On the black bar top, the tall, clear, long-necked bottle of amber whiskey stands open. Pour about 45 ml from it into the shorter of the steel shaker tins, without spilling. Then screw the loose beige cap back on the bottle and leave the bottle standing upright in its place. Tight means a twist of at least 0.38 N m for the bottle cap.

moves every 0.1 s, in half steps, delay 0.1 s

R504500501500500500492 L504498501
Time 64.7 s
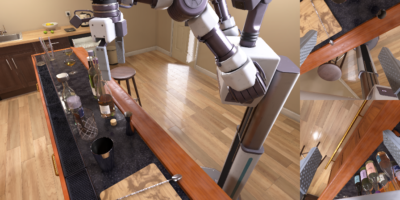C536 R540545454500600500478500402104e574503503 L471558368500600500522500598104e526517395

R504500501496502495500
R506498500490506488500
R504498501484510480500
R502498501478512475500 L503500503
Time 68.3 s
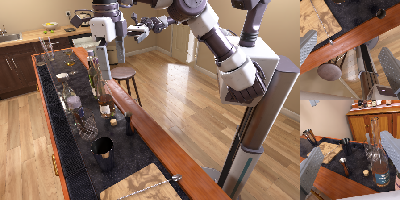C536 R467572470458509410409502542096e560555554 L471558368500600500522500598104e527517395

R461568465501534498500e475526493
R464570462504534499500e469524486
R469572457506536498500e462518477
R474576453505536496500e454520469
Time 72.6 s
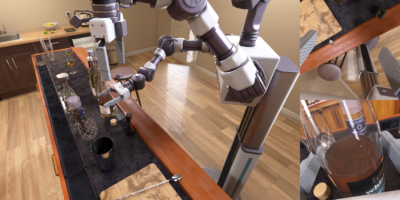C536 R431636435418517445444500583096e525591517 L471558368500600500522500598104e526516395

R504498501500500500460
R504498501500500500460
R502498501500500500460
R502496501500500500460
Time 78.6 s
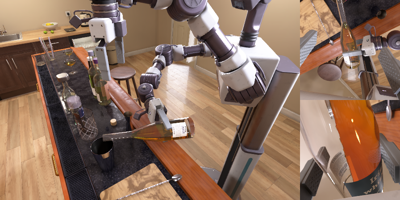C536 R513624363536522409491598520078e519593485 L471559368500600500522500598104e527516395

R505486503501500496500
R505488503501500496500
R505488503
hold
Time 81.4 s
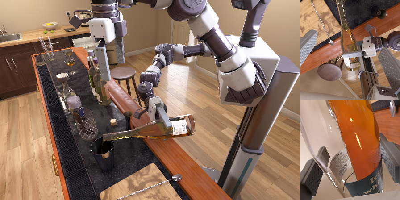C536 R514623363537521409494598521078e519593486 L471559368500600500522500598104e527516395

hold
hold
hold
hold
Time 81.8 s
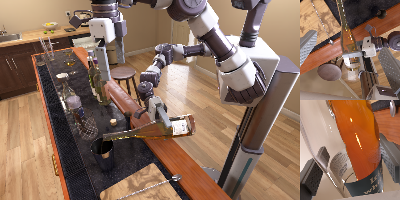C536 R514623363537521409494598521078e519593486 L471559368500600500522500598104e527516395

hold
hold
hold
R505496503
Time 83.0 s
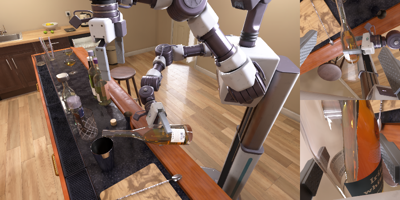C536 R511630362529526408467593516078e518592485 L471559368500600500522500598104e527517395

R491468513500510535500
R494466514502512535500
R491462513501512533500
R493464512499512534500
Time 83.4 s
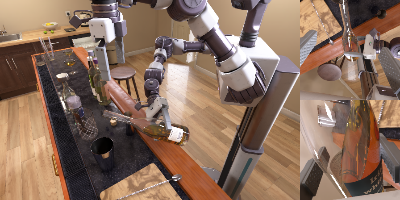C536 R508625364513533406445581521078e518581490 L471558368500600500522500598104e527516395

R488464510500512535500
R488468508502512535500e504458505
R485474504501510533500e503464497
R484480501499510534500e502476493
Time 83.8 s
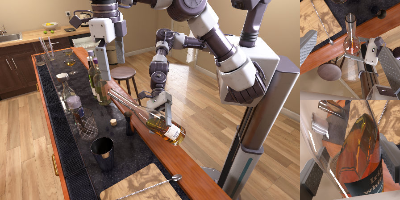C536 R505619365496535406428564527078e519573491 L471559368500600500522500598104e527517395

R477486494500512535500
R474492491500512535500
R471500485500512535500
R467504480500512535500
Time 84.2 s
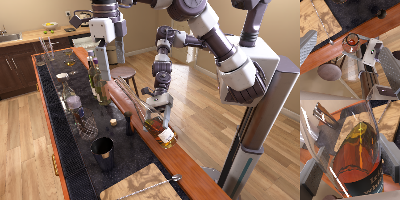C536 R499619363479532407416543534078e519571487 L471558368500600500522500598104e527516395

R464508477502512535500
R464510477502512535500
R467510478500512535500
R469508480499512534500
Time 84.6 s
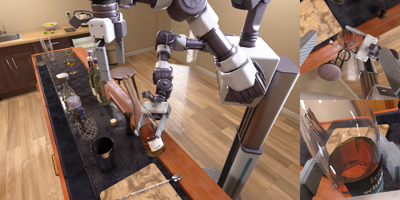C536 R489622357462524411411516543078e518576480 L471559368500600500522500598104e527516395

R474506482499510527500
R480504487500508523500e500540479
R485502492499506519500e502546491
R490498494499504513500e501538496
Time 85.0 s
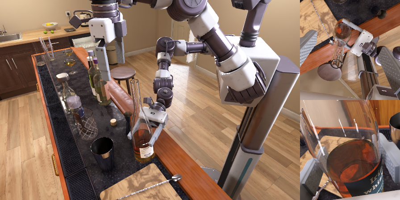C536 R485624354454518413412503547078e519584475 L471558368500600500522500598104e527516395

R498496499
hold
hold
R505494503499500502500
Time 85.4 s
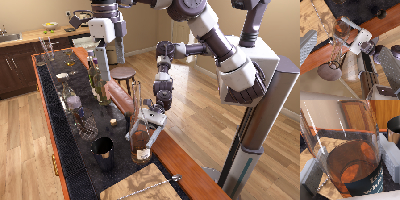C536 R484624353453517413412501548078e519586475 L471559368500600500522500598104e527517395

R505494503
hold
hold
L513490486493502498460
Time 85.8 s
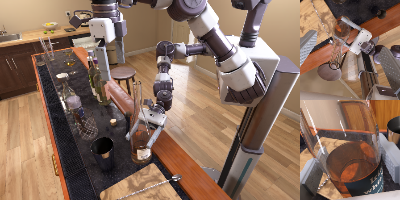C536 R484624353453517413412501548078e519586474 L471559368500600500522500598104e527517395

L522482467484502496460
L532476445476504494460
L538474429469506492460
L542472420464508489460
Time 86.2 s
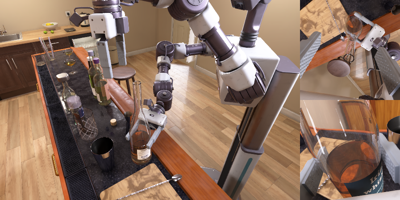C536 R484624353453517413412501548078e519586474 L476555357504599485525514596082e528515397

L543470417461510488466
L539468418463512486500
L536466421463514486500
L529466425465516485500
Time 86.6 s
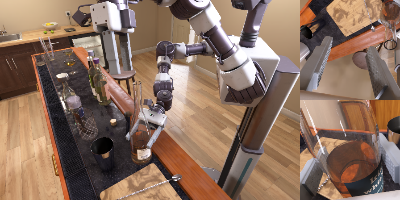C536 R484624353453517413412501548078e519586474 L482549339511591459535535587047e530515398

L524466429465518487500
L513470434467522486500e512488492
L502474439470526488500e521484494
L488482449472528489500e521486494
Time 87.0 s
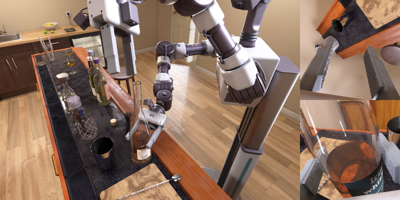C536 R484624353453517413412501548078e519586474 L484543325511578439551548571048e534512397

L475490461474532491500e518486497
L457502475479536493500e516488499
L443516489484538496500e515492500
L434532508493540498500e510494499
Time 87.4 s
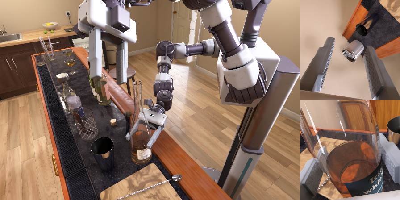C536 R484624353453517413412501548078e519586475 L475544318499568427569554549048e539508396

L429544526500542500500e506496500
L426558546506542500500e502500506
L428568562511540501500e494504508
L434572577516536499500e490506509
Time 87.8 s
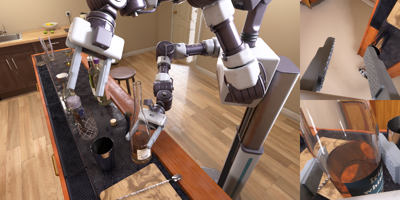C536 R484624353453517413412500548078e519586475 L460555325479570432580552529048e540508398

L442574587520534498500e486510508
L451574593524530497500e484512509
L461576598526528495500e479514508
L471576602525526493500e477516507
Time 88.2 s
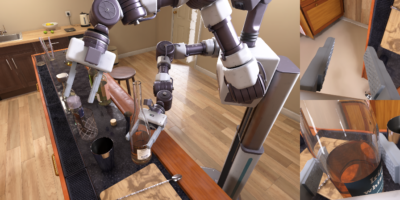C536 R484624353453517413412501548078e519586474 L449571343468580449586547519048e539509401

L478574604524524491500e473520508
L486574606526522489500e469522509
L495574605525520487500e467526507
L501574606525518485500e465528508
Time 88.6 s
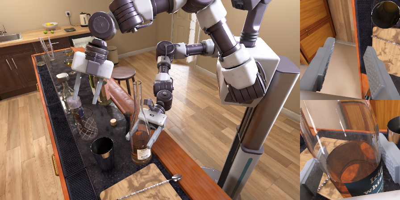C536 R484624353453517413412501548078e519586474 L445586363468589468592537512048e535513404

L507574604524516481500e461532509
L510576603521516479500e457538510
L514578600519516480500e453544511
L515580598517514481500e452550514
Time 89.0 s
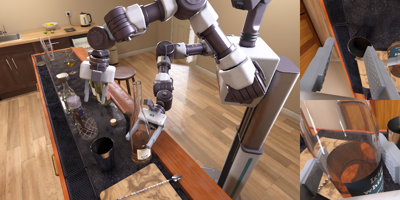C536 R484624353453517413412501548078e519586474 L446602384479596484597523506048e528519407

L516578593515514479500e450554514
L517582589513514480500e448562515
L516586585511514480500e448568515
L512588580508514483500e450572514
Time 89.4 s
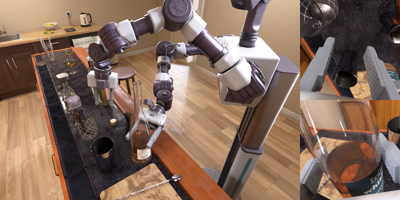C536 R484624353453517413412501548078e519586474 L448620402492600494600508498048e519530412

L509588574507512488500e452576516
L505584567506512492500e457580518
L502578560507512494500e461584517
L501560548505508496500e468574513
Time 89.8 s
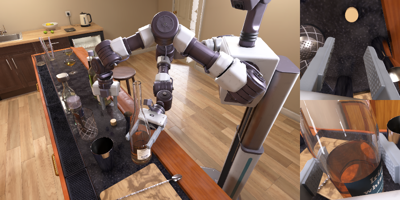C536 R484624353453517413412501548078e519586474 L448637415499600499599501489048e512545417

L503542532504506499500e477556507
L502520516
L506506507
hold
